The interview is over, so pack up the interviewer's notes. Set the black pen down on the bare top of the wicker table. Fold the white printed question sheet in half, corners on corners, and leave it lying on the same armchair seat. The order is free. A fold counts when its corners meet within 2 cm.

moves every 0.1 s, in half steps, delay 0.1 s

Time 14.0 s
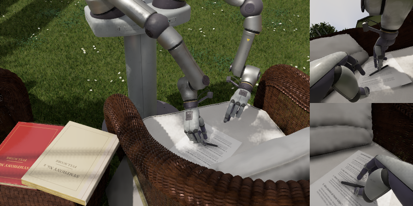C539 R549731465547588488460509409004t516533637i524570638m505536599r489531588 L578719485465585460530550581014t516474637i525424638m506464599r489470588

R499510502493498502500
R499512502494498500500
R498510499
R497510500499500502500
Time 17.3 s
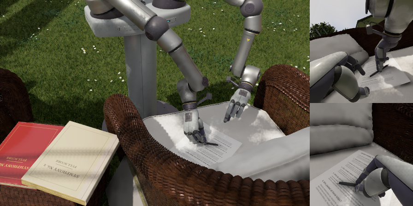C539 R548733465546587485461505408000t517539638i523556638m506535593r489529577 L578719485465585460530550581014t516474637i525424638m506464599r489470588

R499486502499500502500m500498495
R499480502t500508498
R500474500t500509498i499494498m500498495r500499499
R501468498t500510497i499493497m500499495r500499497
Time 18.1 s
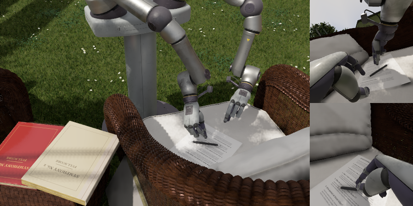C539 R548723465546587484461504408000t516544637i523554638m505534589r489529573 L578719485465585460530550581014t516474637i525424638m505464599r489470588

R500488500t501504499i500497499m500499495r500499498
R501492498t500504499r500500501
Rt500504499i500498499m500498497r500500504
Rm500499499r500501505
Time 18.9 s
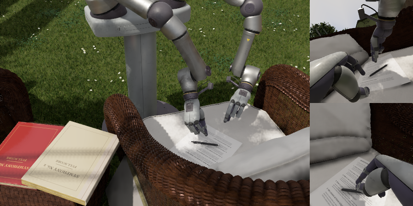C539 R548720465546587484461504408000t517544637i523555638m505534588r489529577 L578719485465585460530550581014t516474637i525424638m505464599r489470588

Rr500500501
hold
hold
Rt500503499
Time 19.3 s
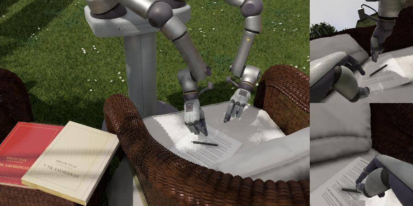C539 R548720465546587484461504408000t517544636i523555638m506534588r489529578 L578719485465585460530550581014t516474637i525424638m506464599r489470588

hold
hold
Ri500498499
Rt499500500i500503501m500500501
Rt499485503i502521504m500500503r500500501
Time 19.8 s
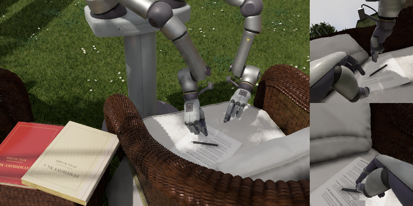C539 R548720465546587484461504408000t517544636i523555638m505534588r489529578 L578719485465585460530550581014t516474637i525424638m505464599r489470588

Rt499469504i504541504m500501506r500500504
Rt498457501i505551498m500502508r500501508
Rt499459496i503535496m500503508r500502508
Rt500472495i502520495r500502506
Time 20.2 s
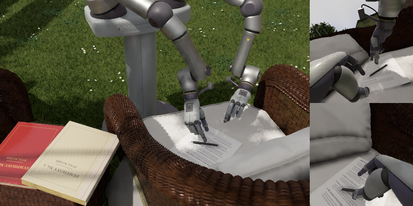C539 R548720465546587484461504408033t516515640i526595642m506534593r489529582 L578719485465585460530550581014t516474637i525424638m505464599r489470588

Rt501485497r500501503
hold
Ri500501500
Rt501501500i500497501
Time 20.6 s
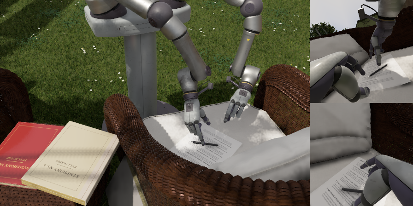C539 R548720465546587484461504408072t516487635i528615637m505536598r489531588 L578719485465585460530550581014t516474637i525424638m506464599r489470588

Rt500507501i499489501
R499502502t500512501i499485501
Rt500515501i499488500
R497504500502498501500t500513500i499489497
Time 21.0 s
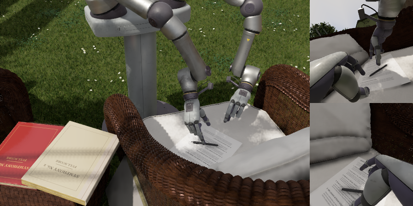C539 R548720465546587484461504408060t517494637i527605638m505536598r489531588 L578719485465585460530550581014t516474637i525424638m505464599r489470588

R498506499t500510496i499489489
R498508499502498504500t500511489i499487480
R497508500502496504500t500514480i499488479
R496508499502496504500i499489487
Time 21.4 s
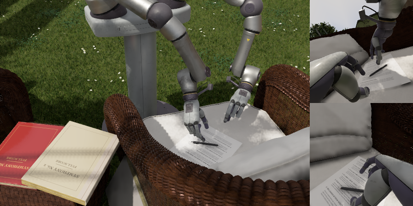C539 R548722465544588486462504408035t517511633i526589628m505536598r489531588 L578719485465585460530550581014t516474637i525424638m506464599r489470588

R494510500502496504500t500510488i499489494
R494510500502496504500t500508494i499491499
R496510499502496504500t500511497
R496512499503496505500t500504498i500495500
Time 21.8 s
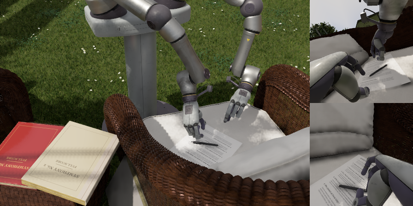C539 R547724466542590488465504406014t517525615i525574614m505536598r489531588 L578719485465585460530550581014t516474637i525424638m506464599r489470588

R496512499503496505500t500503499
R494512500503496505500
R494512500502496504500t500503500i500499500
R496512499502496504500t500499500i500498499r500500499
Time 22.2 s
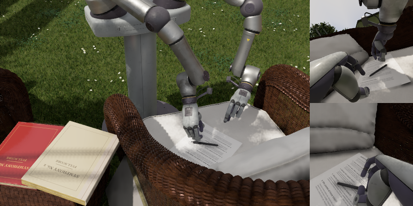C539 R545726466539592492467505406006t517531613i525570614m506536598r489531588 L578719485465585460530550581014t516474637i525424638m505464599r489470588

R496510499502496504500t500499500i500499500r500500501
R496510502502496504500t500499500r500499500
R497508500503496503500t500503499i500498499m500499498r500499498
R496508499503496503500t500502500i500501500m500500501r500500499
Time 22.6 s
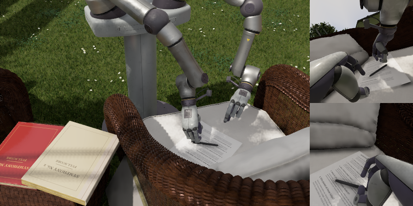C539 R544728466537593494470505405005t517531613i525568614m506536598r489531588 L578719485465585460530550581014t516474637i525424638m505464599r489470588

R497506497502498504500m500500501r500501500
R497506500
R499504502502498501500r500500501
hold
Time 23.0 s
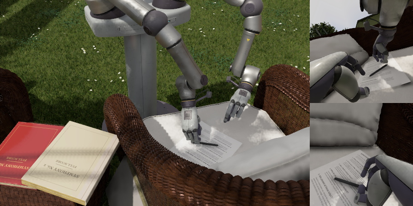C539 R544730466534594496472506404003t517533613i525569614m505536599r489531588 L578719485465585460530550581014t516474637i525424638m505464599r489470588

R500500500
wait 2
R500502500499496502500t500497500i500503500
R501504498499492504500
R501508498498488506500t500498500
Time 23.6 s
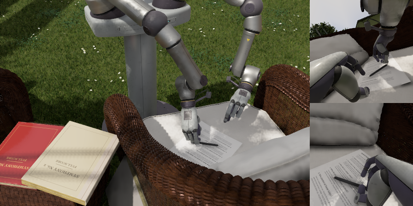C539 R543730466534594497473506404004t517533613i525569614m506536599r489531588 L578719485465585460530550581014t516474637i525424638m506464599r489470588

R501510498498484506500
R501510498498480509500
R501510498498480509500
R501510498496480507500
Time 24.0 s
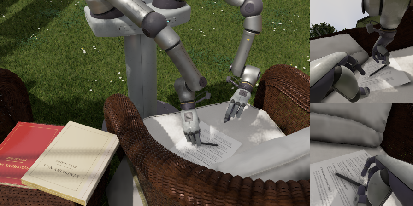C539 R544732466530595499483504402007t517530613i525572614m506536599r489531588 L578719485465585460530550581014t516474637i525424638m506464599r489470588

R501510498496480507500
R503510500498480509500
R503510500498482509500
R501508498498486506500
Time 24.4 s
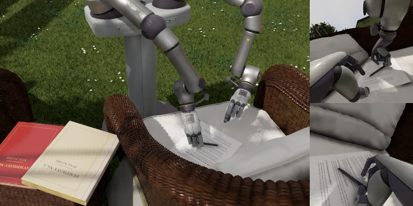C539 R544735465523597501500501400007t517530613i525572614m506536599r489531588 L578719485465585460530550581014t516474637i525424638m506464599r489470588

R500504500499490502500
R500502500
hold
hold
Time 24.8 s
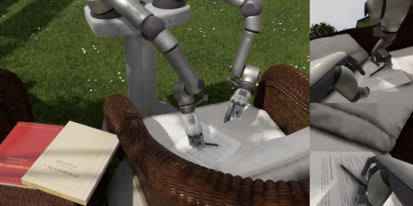C539 R544736465520598502508500400007t517530613i525572614m505536599r489531588 L578719485465585460530550581014t516474637i525424638m505464599r489470588

hold
R500502500
R500508500
R501510498
R501510498
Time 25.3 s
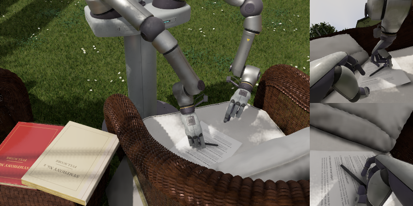C539 R544737465520598502508500400007t517530613i525572614m506536599r489531588 L578719485465585460530550581014t516474637i525424638m505464599r489470588

R498512499
R498514499
R501512498
R500500500
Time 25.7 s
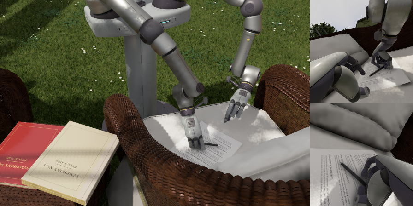C539 R544739465520598502508500400008t517530613i525572614m505536599r489531588 L578719485465585460530550581014t516474637i525424638m505464599r489470588

hold
hold
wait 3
Rt500501500i500499500
Rt500505500i500495500
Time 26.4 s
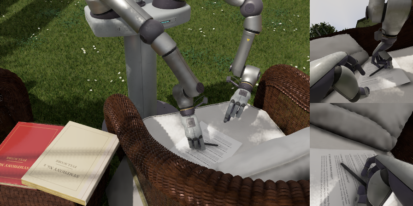C539 R544739465520598502508500400007t517530612i525572614m506536599r489531588 L578719485465585460530550581014t516474637i525424638m505464599r489470588

R500500500499500502500
Ri500495500
Rt500503500i500495500
Ri500495500
